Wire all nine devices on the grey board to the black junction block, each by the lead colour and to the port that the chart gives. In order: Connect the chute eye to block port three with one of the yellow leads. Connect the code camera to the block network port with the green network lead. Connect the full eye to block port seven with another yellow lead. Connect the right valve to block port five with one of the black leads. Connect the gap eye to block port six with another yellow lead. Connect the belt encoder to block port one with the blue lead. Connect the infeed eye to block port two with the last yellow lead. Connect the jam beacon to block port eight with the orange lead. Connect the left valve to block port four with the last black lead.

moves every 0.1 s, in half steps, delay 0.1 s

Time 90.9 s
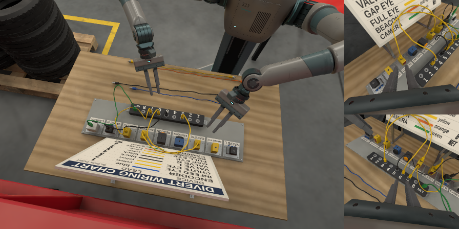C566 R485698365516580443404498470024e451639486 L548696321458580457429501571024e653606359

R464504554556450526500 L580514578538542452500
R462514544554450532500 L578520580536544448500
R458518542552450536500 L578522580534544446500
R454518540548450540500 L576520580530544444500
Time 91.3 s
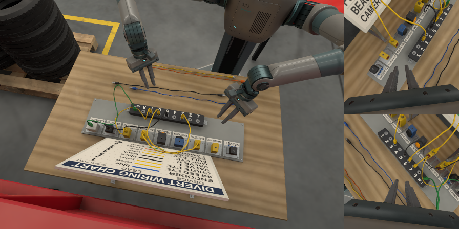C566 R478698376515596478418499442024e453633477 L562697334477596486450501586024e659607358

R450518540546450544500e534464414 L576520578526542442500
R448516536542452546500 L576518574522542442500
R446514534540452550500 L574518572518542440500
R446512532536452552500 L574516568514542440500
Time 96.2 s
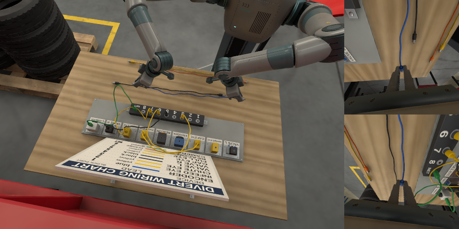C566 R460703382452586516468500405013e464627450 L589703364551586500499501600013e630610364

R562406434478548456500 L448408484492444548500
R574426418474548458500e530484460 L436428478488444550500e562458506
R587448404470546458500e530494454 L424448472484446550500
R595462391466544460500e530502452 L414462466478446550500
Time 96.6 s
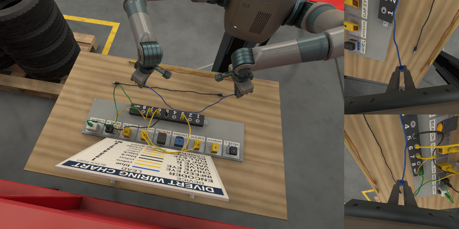C566 R470689371480597514443500418013e468623446 L580689361524597508467500594013e644601364

R599470385464544460500e524512460 L410468462474448548500
R599470383460544462500e518516464 L410470460470448546500
R597468383458544464500e514514472 L410468458468448544500
R595470381454544468500 L414472458464448542500
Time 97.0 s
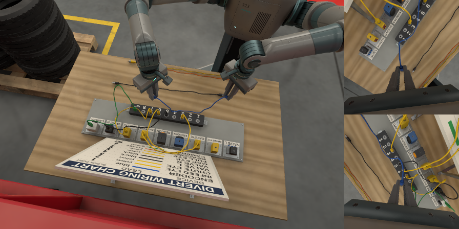C566 R486684351504600496424500435013e472623439 L565684354497600496440501580013e649595367

R593478380452542470500 L416480456460452542500
R591502382448536472500 L420508456454460540500
R585526386444528472500 L424538456452468540500
R575546398444522474500 L432560460452476536500
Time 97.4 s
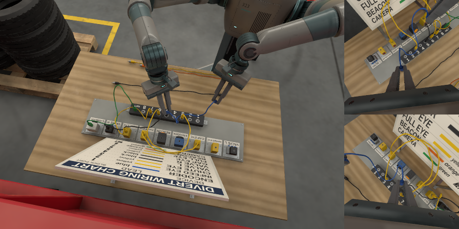C566 R501682331516593468411500454013e473626436 L551682347479593470420501560013e645586374

R566552410446516476500 L440568466454482532500
R558554422452512480500 L450570472458488526500e388520539
R548558440462508484500 L464572480466492520500e420558490
R538562458472506490500 L476572486476494516500e456586446
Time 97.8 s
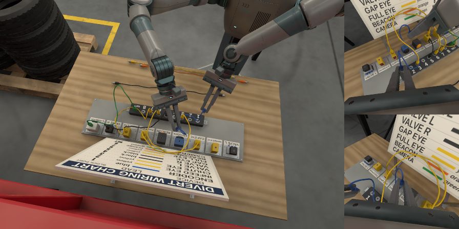C566 R510689317523580444407500463013e470637437 L541692341469579448414500552013e627583385

R524558476 L486562490486496510500e482586436
R514546490e500526496 L494546496e496570446
R506526500496500500500 L500526500e504548460
R502510504 L502512504e506534470
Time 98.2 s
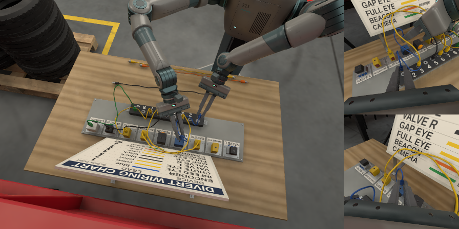C566 R515700311525571434406501465013e469644436 L537704339466571439413500549013e622595377

hold
hold
R504500502
hold
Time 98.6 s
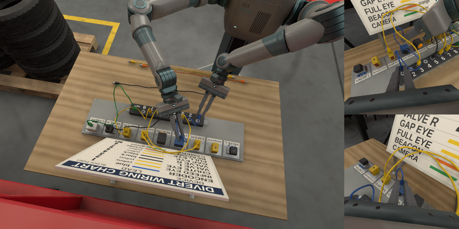C566 R514701312525571434406500465013e469644436 L537705339466571438413500549013e623599374

hold
hold
R500512502 L504512500500500502500e506528478
R500528500 L506526500e514550460
R500536500 L506534498e514562454
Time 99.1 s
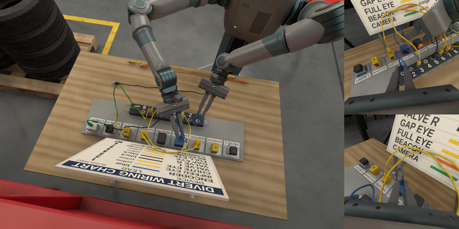C566 R514701312525571434406500465013e469644436 L537705339465571438413500549013e623599373

R502532498 L506532498e512556460
R502526502 L504526500e508548470
R502522504 L502524502e504544474
R502524504 L502524502
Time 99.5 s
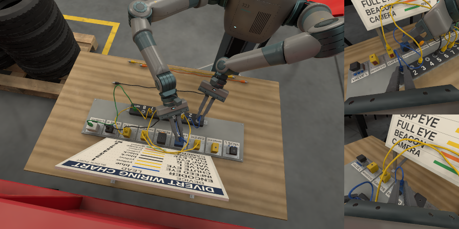C566 R514707311525571434406500465013e469647436 L538711339465571439413500549013e626608367

R504528504 L502526502
R502536504 L502534502
R502542502 L502538502
R502540502 L502534502
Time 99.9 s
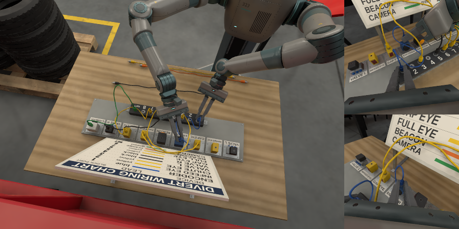C566 R514708311525569432406499465013e468649436 L538713339465569437413500549013e625613364

R502534502
hold
hold
R502518502 L504518500
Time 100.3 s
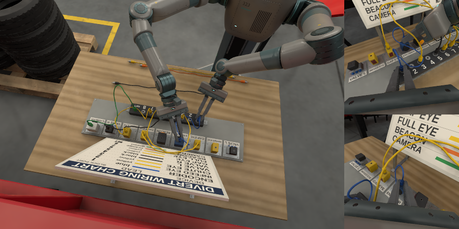C566 R514709311525568431406499465013e468651436 L538714339464568436413500549013e625614364

R502506502 L504506500
R502498502 L504498500
R502492502 L504492500e502486506
hold
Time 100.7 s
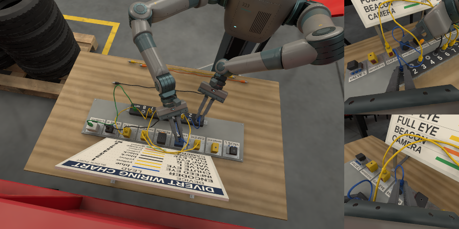C566 R514709311525569433406500465013e468650436 L538713339465570438413500549013e626613364

hold
hold
R504512502 L504512500
R504530504 L504530500
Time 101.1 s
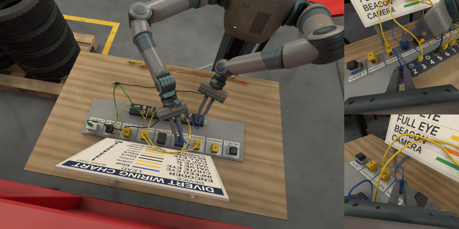C566 R514709311525571434406500465013e468649436 L538713339465571439413499549013e626612365

R504536502 L504536500
R502536502
R502520502 L502520500e496506500
R502502502 L502504500e502490506
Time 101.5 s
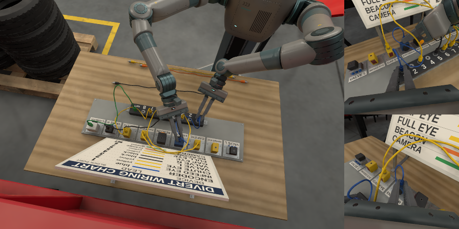C566 R514709312525568431406499466013e468651436 L538714339464568436413500549013e625614364

R502498502 L504500500
R504498502506500502511 L504498500506500498511
R504496502
R504496502 L504496500500500500500
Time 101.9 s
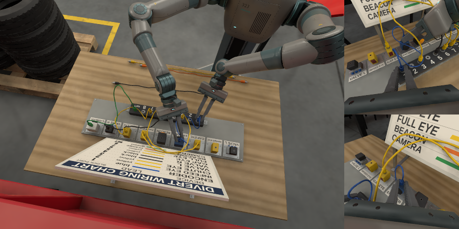C566 R514710311525570433406500465024e468650436 L538714339465570438413499549024e626612365

hold
hold
hold
hold
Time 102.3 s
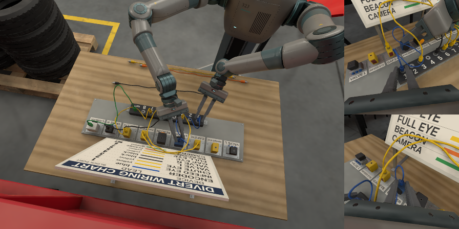C566 R514709312524571434406500465024e468649436 L538713339465570438413500549024e626612365

L502500500
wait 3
R500486512 L508486512
R496468528502498500500 L516472526502502498500
R490432558506494502500e480458538 L532442554506506496500e530442516
